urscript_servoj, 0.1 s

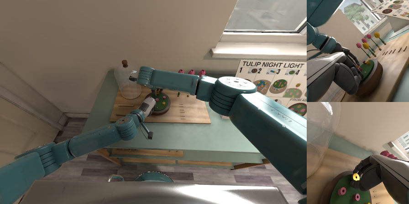R joints 78 0 -90 68 37 -92 106, 570 -11 63, 0 0 -100, 82 -57 0, 21, tips 14 29 125, 24 64 125, 6 65 125. L joints 32 28 -67 113 -24 -51 64, 477 7 54, 49 -24 -84, -76 35 -55, 0, tips 21 -44 80, 18 -43 123, 6 -43 74. Torso joints 302. Base. Camera 143 2 548, 59 1 -80, 2 -100 0
servoj([1.3676, -0.0022, -1.5757, 1.1796, 0.6384, -1.6065, 1.8417]) # right
rq_move(199) # right
set_thumb([0.014, 0.029, 0.125]) # right
set_index([0.024, 0.064, 0.125]) # right
set_middle([0.006, 0.065, 0.125]) # right
servoj([0.5672, 0.4900, -1.1634, 1.9749, -0.4127, -0.8835, 1.1150]) # left
rq_move(255) # left
set_thumb([0.021, -0.044, 0.080]) # left
set_index([0.018, -0.043, 0.123]) # left
set_middle([0.006, -0.043, 0.074]) # left
set_torso([0.302])
set_base([0.000, 0.000, 0.0000])

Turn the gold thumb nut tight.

servoj([1.3855, 0.1390, -1.6138, 1.3597, 0.6289, -1.4071, 1.6047]) # right
rq_move(190) # right
set_thumb([0.014, 0.027, 0.125]) # right
set_index([0.024, 0.067, 0.125]) # right
set_middle([0.006, 0.068, 0.125]) # right
servoj([0.5619, 0.4878, -1.1697, 1.9517, -0.4127, -0.8782, 1.1164]) # left
set_thumb([0.021, -0.045, 0.080]) # left
set_index([0.020, -0.033, 0.117]) # left
set_middle([0.007, -0.043, 0.075]) # left
